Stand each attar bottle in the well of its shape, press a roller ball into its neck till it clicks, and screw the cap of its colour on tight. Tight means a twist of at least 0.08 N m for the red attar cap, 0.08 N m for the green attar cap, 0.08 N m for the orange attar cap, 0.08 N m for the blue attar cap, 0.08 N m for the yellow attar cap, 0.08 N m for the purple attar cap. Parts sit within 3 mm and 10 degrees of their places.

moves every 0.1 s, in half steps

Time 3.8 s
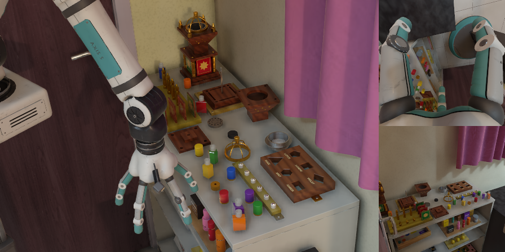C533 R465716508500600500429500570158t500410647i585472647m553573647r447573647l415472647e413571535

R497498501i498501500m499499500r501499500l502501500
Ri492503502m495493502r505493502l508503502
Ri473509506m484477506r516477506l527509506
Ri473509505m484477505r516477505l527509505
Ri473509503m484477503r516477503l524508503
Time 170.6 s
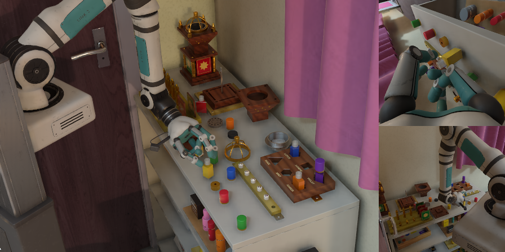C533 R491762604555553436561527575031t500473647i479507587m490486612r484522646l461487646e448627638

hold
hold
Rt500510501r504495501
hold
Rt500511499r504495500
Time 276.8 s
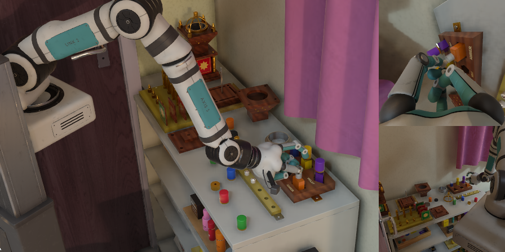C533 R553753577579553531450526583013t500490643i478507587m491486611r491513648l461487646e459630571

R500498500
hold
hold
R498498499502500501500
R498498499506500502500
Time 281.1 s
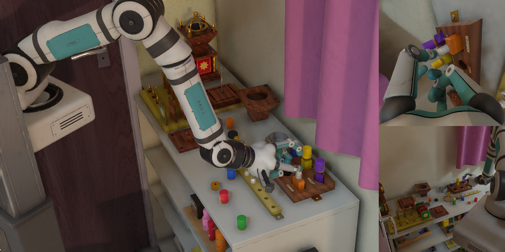C533 R551755582581549532451528583033t500471646i478507587m491486611r484523646l461487646e461632573

R496526501t500504499
Rt500505500
Rt500505500
Rt500505501
hold
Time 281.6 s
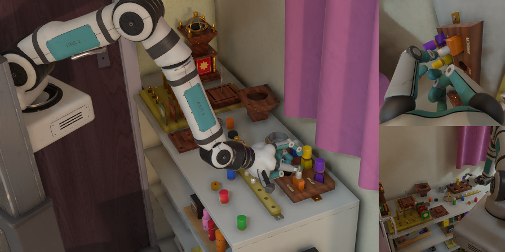C533 R551755582582548531452529582031t500474646i478507587m491486611r484523646l461487646e461632573

R494524504t500503500
R494514504t500502499
R494502504t500500499
R494488506t500500498
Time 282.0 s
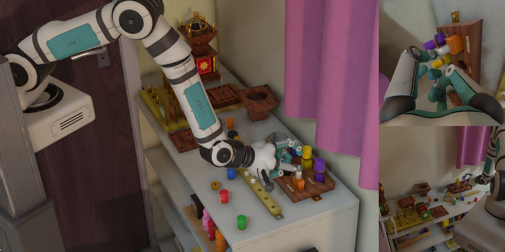C533 R550755582581549531451528583032t500473646i478507587m491486611r484523646l461487646e460631573

R491476514t500500497
R480474535501500503500
R468480559499498502500t500498501
R461492580499498504500
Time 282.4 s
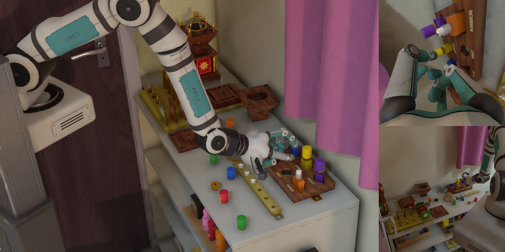C533 R546751591580551532450527582032t500472645i478507587m491486611r484523646l461487646e458625578

R455500590499498504500t500499502
R451502596499496504500
R451504597499496504500t500500501
R453506596499498504500
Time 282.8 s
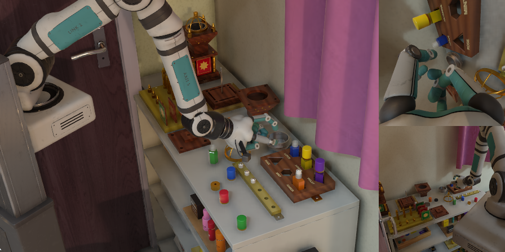C533 R536752612578554533448526581033t500471646i478507587m491486611r484523646l461487646e458621591

R451506596497498503500
R451506596497496503500
R452506594499496504500
R452508594499496504500
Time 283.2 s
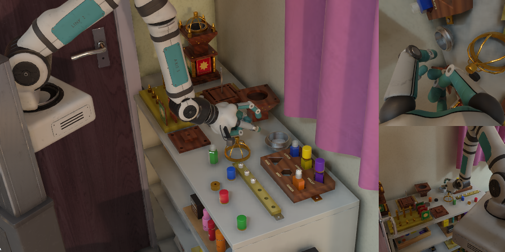C533 R526754633575557533445526580033t500471647i478507587m491486611r484523646l461487646e456619606

R454510594499496504500
R454516594
R454520592499496502500
R456520587
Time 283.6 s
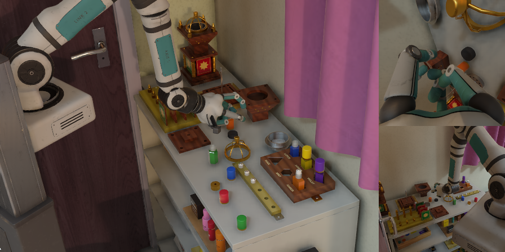C533 R516758654573558535443526578033t500471647i478507587m491486611r484523646l461487646e452621622

R462520576502496501500
R472516554
R484510530
R492504512
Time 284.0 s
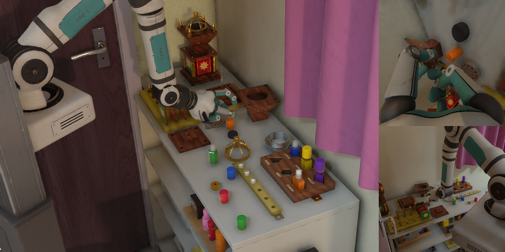C533 R511761664573558536442525577033t500471647i478507587m491486611r484523646l461487646e450624633

hold
hold
hold
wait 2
R501498496
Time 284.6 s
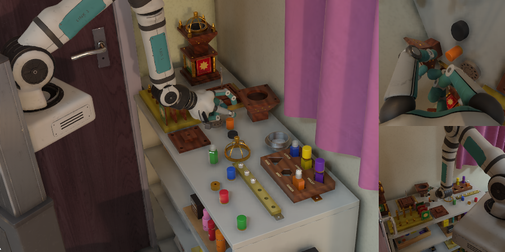C533 R511761664573558536442525577033t500471647i478507587m491486611r484523646l461487646e450624633

hold
hold
hold
R498502499499500502500
R500510500
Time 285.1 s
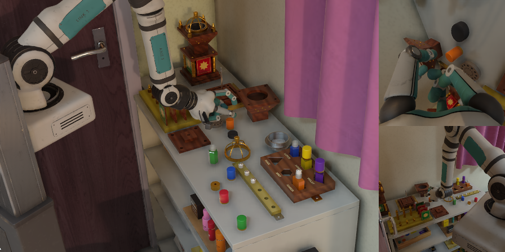C533 R511761664573559536442525577033t500471647i478507587m491486611r484523646l461487646e450624633

R500520500
R500528500
R499532497
R499530497
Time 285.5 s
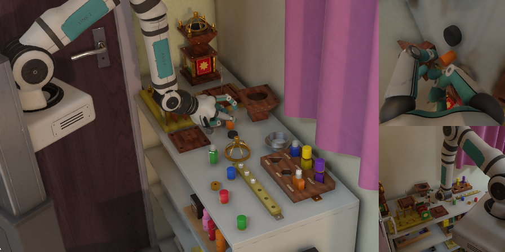C533 R511767664572559536442525577033t500471647i478507587m491486611r484523646l461487646e452629634

R499524497
R498514499
R500504500
hold
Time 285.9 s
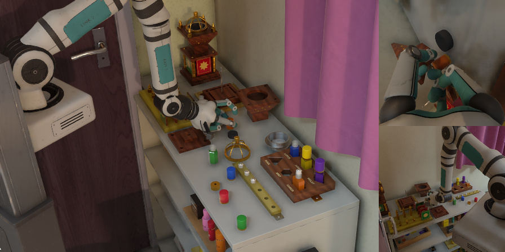C533 R511771664572559536442525577033t500471647i478507587m491486611r484523646l461487646e454633635

hold
Rt500508500r503496500
hold
Rr503496500
Rr502496500
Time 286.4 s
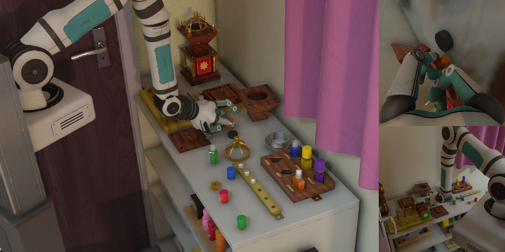C533 R511771664572559536442525577025t500479647i478507587m491486611r486520646l461487646e454633635

Rt500501500r502497500
hold
hold
hold
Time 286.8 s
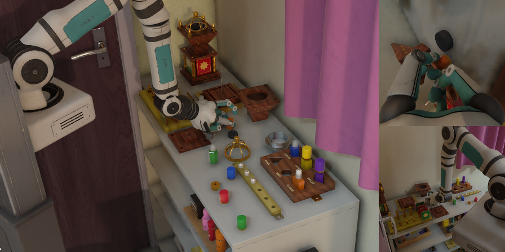C533 R511771664572559536442525577023t500479647i478507587m491486611r488517647l461487646e454633635

Rt500502498r501498500
Rt500504497
Rt500505497r501497500
Rt500505497
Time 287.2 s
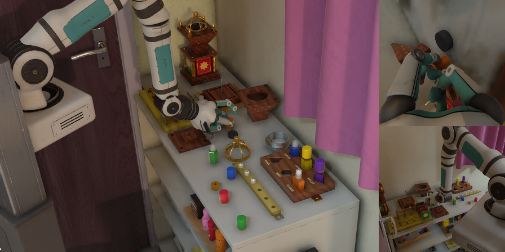C533 R511771664572559536442525577022t500481645i478507587m491486611r488517648l461487646e454633635

Rt500505498r502496498
R499496497t500504500
R499492497t500502501
R499486497t500501502r502495497
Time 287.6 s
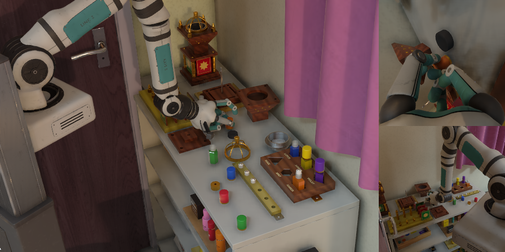C533 R511770664572559536442525577021t500482646i478507587m491486611r488518648l461487646e454632635

R501482498
R501476496
R504472489500496500500
R513462468499490496500
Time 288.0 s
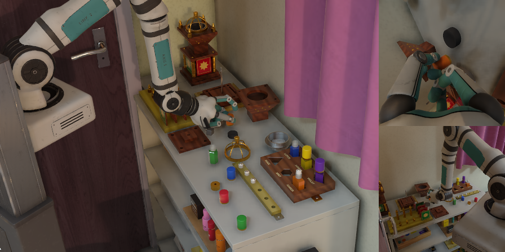C533 R511766663572559537441525577022t500480648i478507587m491486611r488516646l461487646e452628633

R525452445500486494500
R535450425503482492500
R545456416505478491500
R551466411505476491500
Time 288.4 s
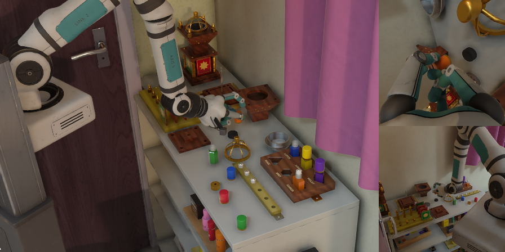C533 R519756649570554546433528569022t500480648i478507587m491486611r488516646l461487646e456622615

R554474408505474491500
R551482405505474491500
R545488403505476491500
R541494402507476492500
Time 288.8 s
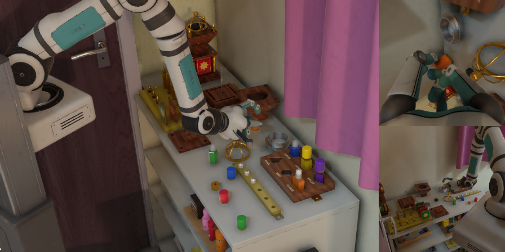C533 R530752629563548561423530556022t500480648i478507587m491486611r488516646l461487646e460624592

R539496401507474492500
R537500401506474494500
R535500402506476494500
R535498402508476494500
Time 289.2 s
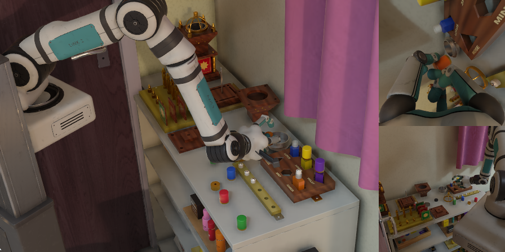C533 R538751608553542574415532543022t500480648i478507587m491486611r488516646l461487646e462634573

R535496402508476496500
R537492401505476497500
R540486406500478500500
R541484415496480505500
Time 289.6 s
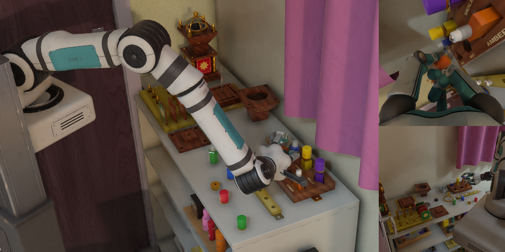C533 R547750587539538584409531528022t500480648i478507587m491486611r488516646l461487646e462648560

R540484425494484506500
R530490447492488506500
R521496469494494504500
R511498487497498503500
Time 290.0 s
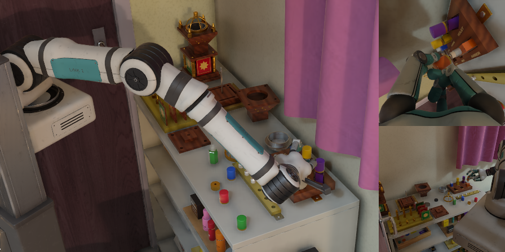C533 R553749574529544585406528518022t500480648i478507587m491486611r488516646l461487646e462659557

hold
hold
hold
hold
R497496503
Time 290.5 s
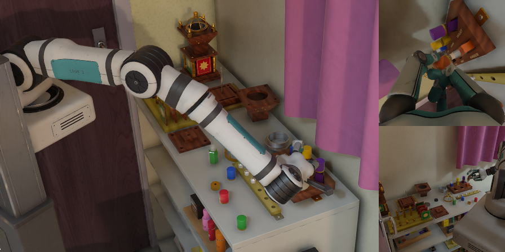C533 R554749574529544585405527518022t500480648i478507587m491486611r488516646l461487646e462660556

hold
hold
hold
R497498501496500499500
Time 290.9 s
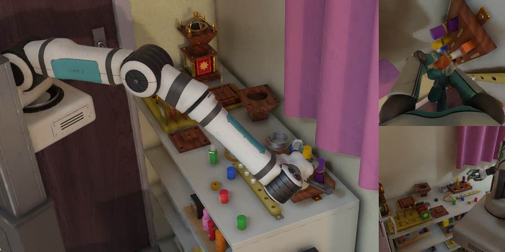C533 R554749574529545585406528518022t500480648i478507587m491486611r488516646l461487646e462659557

R497498501492500497500
R499498502489498496500
R499498502484498497500
R499500504485500499500
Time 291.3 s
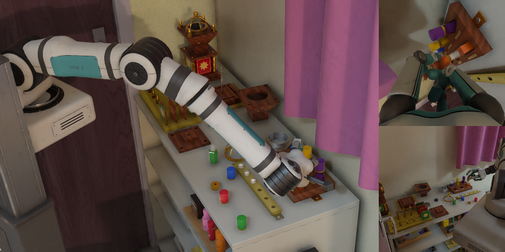C533 R554749574529552580406531514022t500480648i478507587m491486611r488516646l461487646e462655558

R499502504487500502500
R499508504486500504500
R499510504486502504500
R499510504
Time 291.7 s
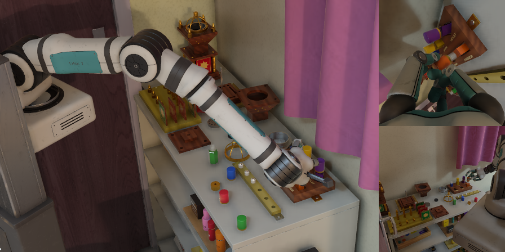C533 R554751575529560575405530512022t500480648i478507587m491486611r488516646l461487646e462651560

R497508501496500501500
R497506501
hold
R496500501
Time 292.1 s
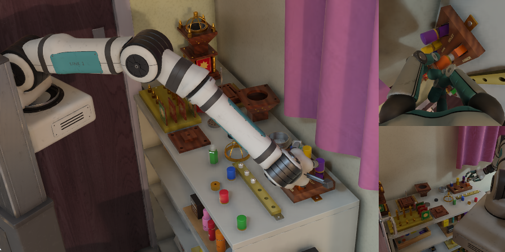C533 R554753575528561574405530512022t500480648i478507587m491486611r488516646l461487646e463652560

hold
R497498497
R499498497
R501498498
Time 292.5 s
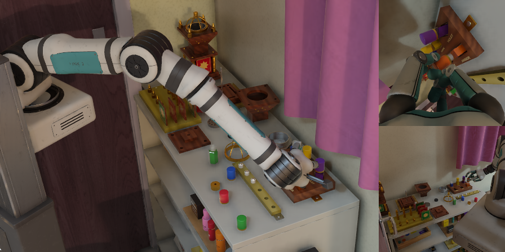C533 R554753575528561574405530512022t500480648i478507587m491486611r488516646l461487646e463652560

R501498503
R499500504
R495502503
R496504501
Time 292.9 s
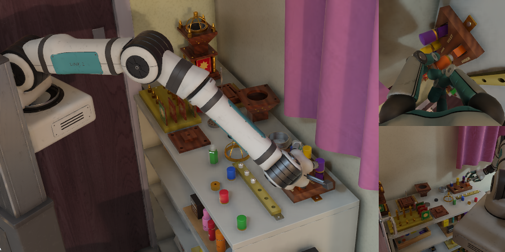C533 R554754575528561574405530512022t500480648i478507587m491486611r488516646l461487646e463653560

R498502499
R498500499
hold
hold
hold
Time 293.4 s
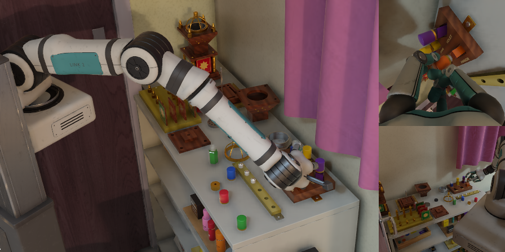C533 R554754575528560574405530512022t500480648i478507587m491486611r488516646l461487646e463653560

Rt500505497r503496500
Rt500509495
Rt500512493r504497500
Rt500514492r504496500
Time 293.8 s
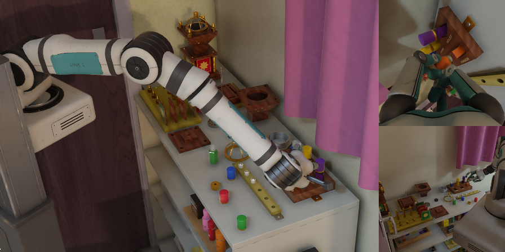C533 R554754575528560574405530512021t500484646i478507587m491486611r487518649l461487646e463653560

Rt500514492
Rt500513494r506492496
hold
hold
hold
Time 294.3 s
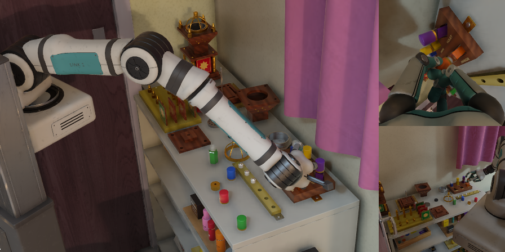C533 R554754575528560574405530512020t500489644i478507587m491486611r485522651l461487646e463653560

R495502503500510500500
R492502504500520500500
R492500506500532500500
R492502506500540500500
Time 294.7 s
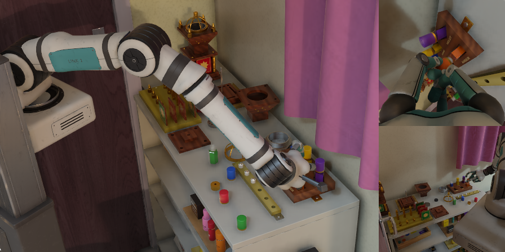C533 R554754575539560570408530525020t500489644i478507587m491486611r486522651l461487646e462647561

R492502506500544500500t500490504
R491502508500546500500t500485505
R493502508500546500500t500484505
R494500506500546500500
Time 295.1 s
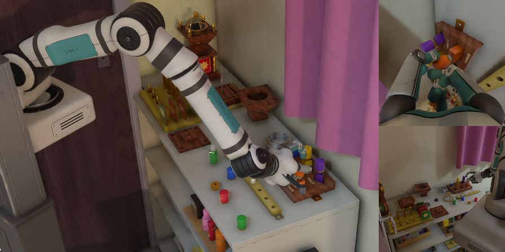C533 R554755576560560554421530554023t500475649i478507587m491486611r490514647l461487646e459636565

R494498504500546500500t500502499r504496497
R494498506498544499500t500509497r503497498
R494498506497542501500t500512496
R495498503500528500500t500514495
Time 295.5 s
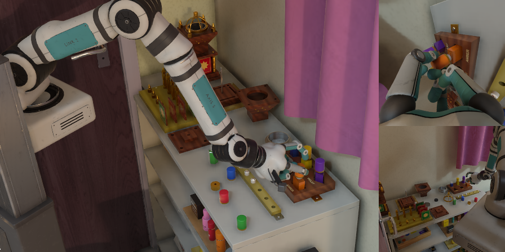C533 R553755576573560531443530576021t500476649i478507587m491486611r493513646l461487646e459628572

Rt500515494
R499498497500502500500t500516492
R498498499t500517491r502492497
Rt500517490
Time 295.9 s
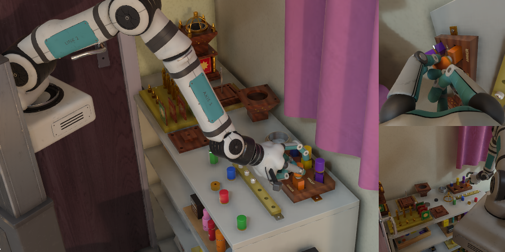C533 R553755576575560528447530579020t500485646i478507587m491486611r490519649l461487646e458628573

R497498501t500513492r502494497
Rt500493499r499501499
Rt500493499r499501499
Rt500492499r500499498
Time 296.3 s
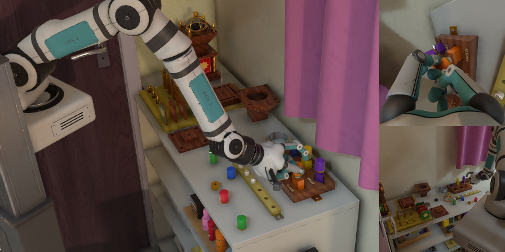C533 R553755576575560528447530579023t500483644i478507587m491486611r489522649l461487646e459628573

Rt500490501
Rt500491503r501499500
R498496499t500495503r500499501
Rr498500500
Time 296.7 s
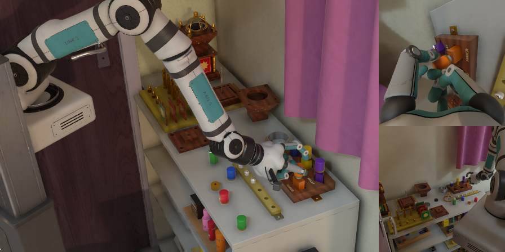C533 R553755576575560528447530579029t500473646i478507587m491486611r489521649l461487646e458628573

Rr497500499
Rr496501499
Rr497501499
Rr498500499
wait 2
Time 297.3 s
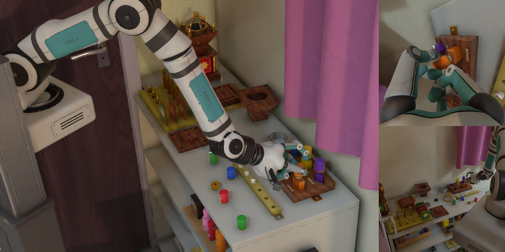C533 R553755576575560528447530579030t500473646i478507587m491486611r485521647l461487646e458628573

R498498499500494500500
R499498497501484498500
R501498496503470497500
R502498494508458496500
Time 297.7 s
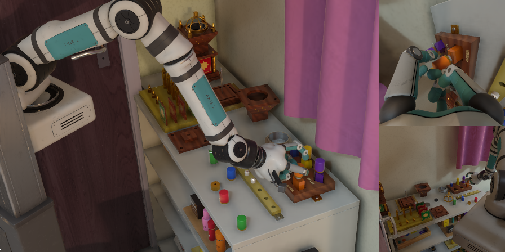C533 R553755576571559537438530572030t500473646i478507587m491486611r484521647l461487646e459630569

R503498492509452497500
R503500492509448497500
R504500495509448499500
R504500495509448499500
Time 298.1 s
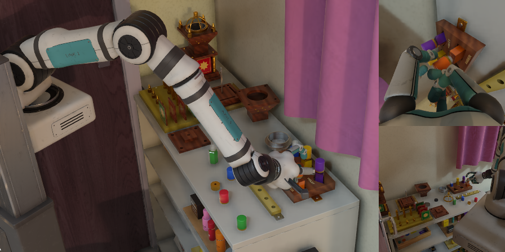C533 R554755575553555565416527547030t500473646i478507587m491486611r484521647l461487646e461643561

R501500496504456499500
R499500497502466501500
R500496500500480500500
hold
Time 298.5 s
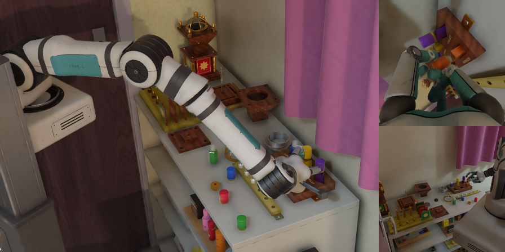C533 R554755575534553577406526524030t500473646i478507587m491486611r484521647l461487646e462655559

hold
hold
Rt500502500r501499500
Rt500510500r506492500
hold
